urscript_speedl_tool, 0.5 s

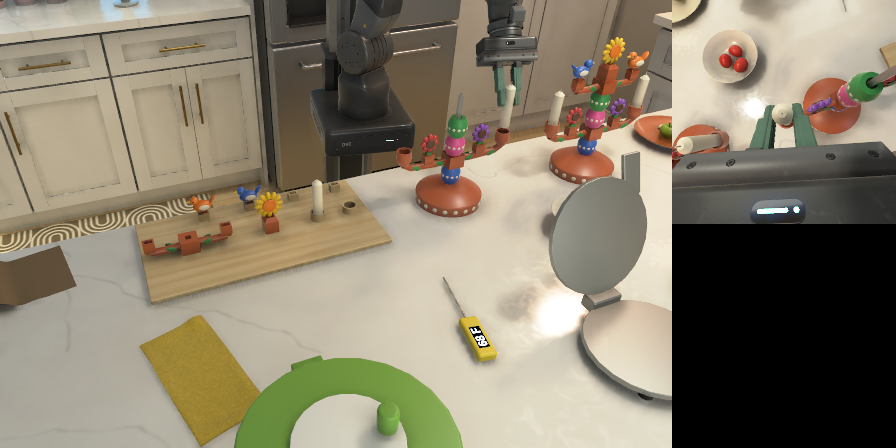R 347 489 1092, 5 82 -57, -100 0 -9, 19. Base. Camera 1613, 0 59 81, 100 0 0

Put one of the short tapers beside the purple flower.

speedl(in_tool([-0.029, 0.000, 0.044, 0.00, 0.00, 0.00]), a=5)
rq_move(255)
set_base([0.000, 0.000, 0.000])
